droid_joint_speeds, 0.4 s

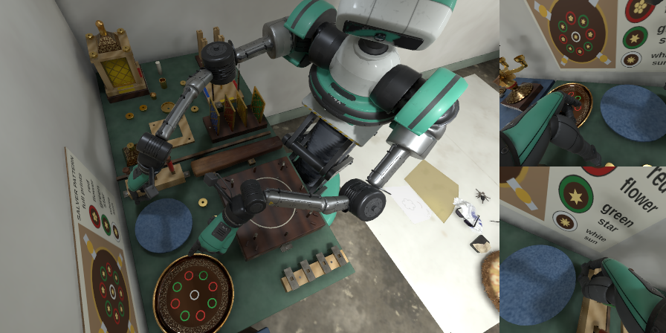R joints 93 22 -82 49 62 -79 64, 699 -198 76, -20 17 -96, 79 -56 -26, 0, tips 33 78 95, 28 106 124, 5 40 64, -10 37 58, -22 37 54. L joints 62 8 -42 76 19 -75 62, 678 1 87, 9 -35 -93, -96 -27 1, 68, tips 15 10 124, 15 -102 125, 6 -44 74, -10 -40 66, -22 -39 60. Torso joints 199. Base. Camera 755 188 805, -40 -31 -86, -71 70 8

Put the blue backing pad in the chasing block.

[0.01, -0.02, -0.11, -0.06, 0.07, 0.08, 0.01, 1.00, 0.000, 0.000, 0.000, 0.000, 0.000, 0.000, 0.000, 0.000, 0.000, 0.000, 0.000, 0.000, 0.000, 0.000, 0.000, 0.13, -0.33, -0.07, -0.69, -0.11, 0.43, 0.11, 0.29, 0.000, 0.000, 0.000, 0.000, 0.000, 0.000, 0.000, 0.000, 0.000, 0.000, 0.000, 0.000, 0.000, 0.000, 0.000, 0.000, 0.000, 0.000, 0.000]
